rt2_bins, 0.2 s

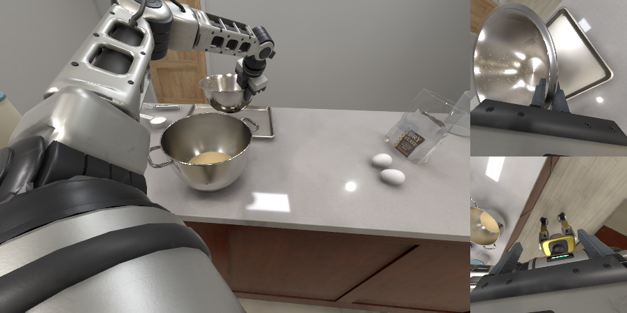R 279 12 447, 0 0 -100, 0 -100 0, 110. L 553 540 152, 23 45 -86, -4 -88 -47, 13. Camera 95 65 427, 49 57 -66, 76 -65 0

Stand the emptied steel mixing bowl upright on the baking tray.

0 128 128 128 128 128 128 0 129 135 97 132 128 126 255
